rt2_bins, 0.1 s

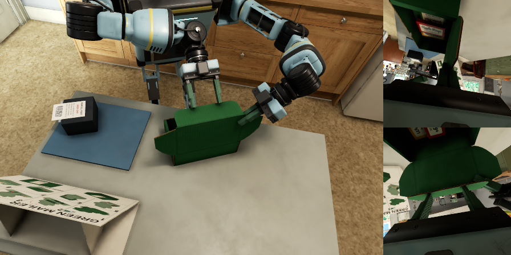R 573 -3 1125, 83 0 -55, 0 100 0, 72. L 640 95 1089, 1 -77 -64, 100 1 1, 2. Base. Camera 1065 -202 1714, -56 18 -81, 26 97 3

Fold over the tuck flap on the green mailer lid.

0 128 128 129 128 128 128 89 128 128 128 128 128 128 254 128 128 128
